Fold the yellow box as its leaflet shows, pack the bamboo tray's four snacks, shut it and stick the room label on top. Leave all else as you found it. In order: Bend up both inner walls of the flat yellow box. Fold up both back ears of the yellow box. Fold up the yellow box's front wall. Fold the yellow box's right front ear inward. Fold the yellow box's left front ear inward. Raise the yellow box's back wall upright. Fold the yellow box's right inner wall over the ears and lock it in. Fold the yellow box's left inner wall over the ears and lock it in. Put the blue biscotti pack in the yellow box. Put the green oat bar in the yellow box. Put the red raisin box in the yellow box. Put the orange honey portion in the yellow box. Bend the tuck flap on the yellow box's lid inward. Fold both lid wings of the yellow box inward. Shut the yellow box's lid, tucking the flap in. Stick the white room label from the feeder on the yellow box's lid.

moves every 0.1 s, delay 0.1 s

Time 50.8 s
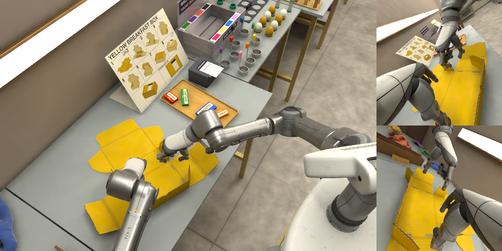C551 R489767422487599500402487488026t515521622i517581624m507547580r489543572e602744449 L459761400499600508482508402064t510504634i516394635m506453580r490457571e451730286

R516496496500509503500 L500511524496518500500
R514498496500509503500 L502514523496517500500
R514499496499509503500 L502516520496515501500
R515499496499510504500 L503521515497513501500
R514499495500510504500 L503525511499512500500
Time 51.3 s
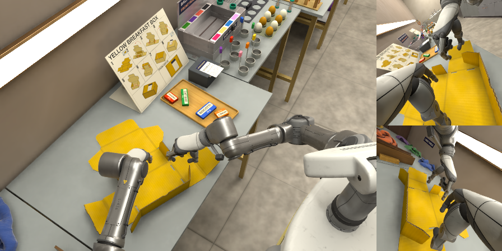C551 R496766421480598502402480505026t515521622i517581624m507547580r489543572e610752443 L459769411500600501455500411065t510504634i516393635m506453580r490457571e451726302

R514500495500510503500 L503529506500510500500
R513500495500509503500 L502528503500507500500
R508500497500506502500 L502519501500504501500
R503500498
hold
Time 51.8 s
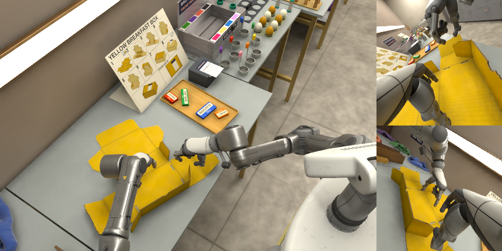C551 R501766419476597504405476518026t515521622i517581624m507547580r489543572e614758438 L460781413500600500445500417065t510504634i516393635m506453580r490457571e454729307

hold
hold
hold
L500498499
R500499499
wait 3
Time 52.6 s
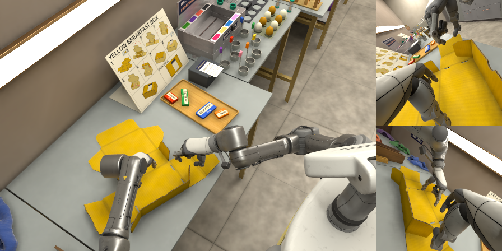C551 R501766419476597504405476518026t515521622i517581624m507547580r489543572e614758438 L460780413499600500445500417065t510504634i516393635m506453580r490457571e454729307

L501510496501500499500
L500519494501500498500
L500520495
L500512499
L501508499
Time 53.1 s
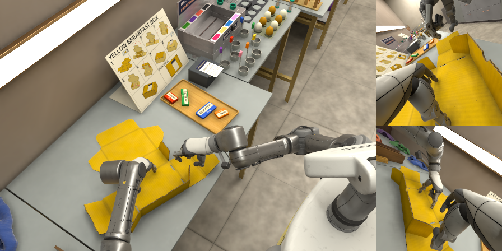C551 R501766419476597504405476518026t515521622i517581624m507547580r489543572e614758438 L460787412501600501445502417066t509505633i516393635m506453580r490457571e455732306

R501500500 L501509499
R502500503500498500500 L503509499501499499500
R503500507500496500500 L505508499501496499500
R505499511500494500500 L509509500500494499500t500497501
R508499514500492500500 L512508501500492499500t500496501i500499500
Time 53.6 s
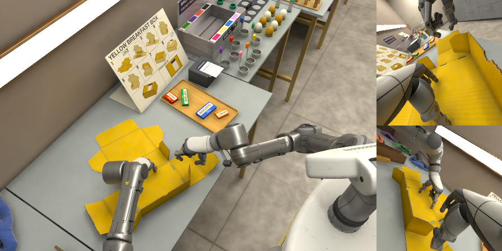C551 R502767422476597503404476513026t515521622i517581624m507547580r489543572e617755441 L461787412500600501448501414068t509508633i516394636m506453580r490457571e456733305

R510499517500491500500 L515508502500490499500t501495501
R509500518500490500500 L515508502500489499500t501493501
R507499515500491500500 L514508502500491499500
R506499511500494500500 L511508501501493499500t501492502
R503500506499497500500 L507510499501495499500t501491502
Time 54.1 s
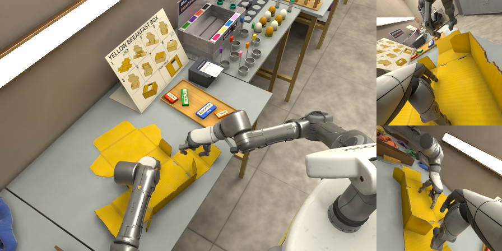C551 R506766429476597500403476498026t515521622i517581624m507547580r489543572e626746448 L467787414500600501462501408069t509508633i516393635m506453580r490457571e458738304

R501500502 L504511498t501490502
L502511497500499499500t502489502
Li501500500
L502511498t502488502
hold
Lt502487502
Li501502500
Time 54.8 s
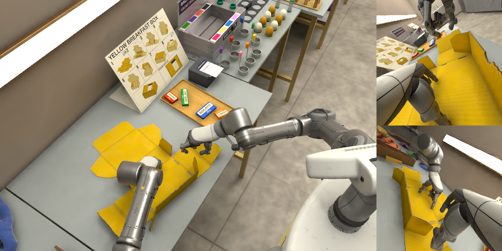C551 R506766430476597499403476497026t515521622i517581624m507547580r489543572e626745449 L468787414500600501464501407069t509507633i516392635m506453580r490457571e458738304

Lt502486502
Lt502486503
Lt502485503i501503501
Li501504501
Lt502484503
Li501505502
R499505499500501500500 L502512498500500499500
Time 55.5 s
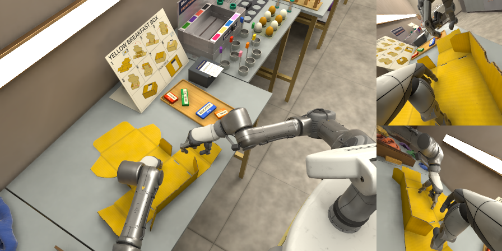C551 R506766430476597499403476497026t515521622i517581624m507547580r489543572e626745449 L468787414500600501464500407068t509507633i516391634m506453580r490457571e458738304

R498516496500503500500 L502513498498500500500t503483502
R498525495 L502513498497500500500t501490502
R499529496 Lt500493501i500510502m500500499r500500499
R494526498500497500500 Lt500491502i501515503m500500496r500500497
R483517496501493500500 L501513498t500491502
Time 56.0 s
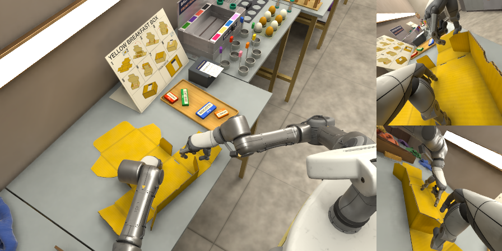C551 R506777428476597499403476499026t515521622i517581624m507547580r489543572e627752443 L468787414499600500464499407067t510505634i516390635m506453579r490457571e458738305

R476508494501489500500 Lt500491502i501513503m500500497r500500497
R475501491500487500500 Lt500489502i501513503m500500497r500500497
R479499488499486500500 Lt500488502i501515503m500500497r500500497
R482498484500486501500t500500501 Lt500486502i501516503m500500497r500500497
R486499482500486501500 Lt500484502i501518503m501500497r500500497
